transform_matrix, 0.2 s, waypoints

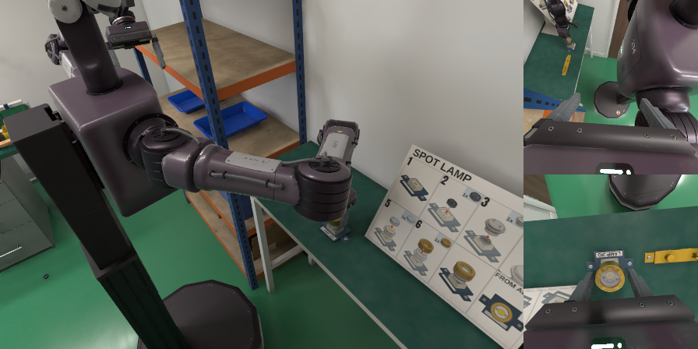R 453 -319 867, 0 0 -100, 9 100 0, 62. L 199 178 1283, -13 -59 -80, -99 5 12, 110. Base. Camera -88 -788 1621, 43 65 -63, 78 -62 -11
right matrix: -0.996 0.085 0.004 0.453 0.085 0.996 0.001 -0.319 -0.004 0.001 -1.000 0.867; gripper: 0.062
left matrix: 0.025 -0.992 -0.126 0.199 -0.805 0.054 -0.590 0.178 0.592 0.116 -0.797 1.283; gripper: 0.110
base: 0.000 0.000 0.000

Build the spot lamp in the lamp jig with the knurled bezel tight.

right matrix: -0.926 -0.378 0.002 0.455 -0.378 0.926 0.003 -0.319 -0.003 0.002 -1.000 0.866
left matrix: 0.025 -0.992 -0.126 0.199 -0.805 0.055 -0.591 0.178 0.593 0.116 -0.797 1.283
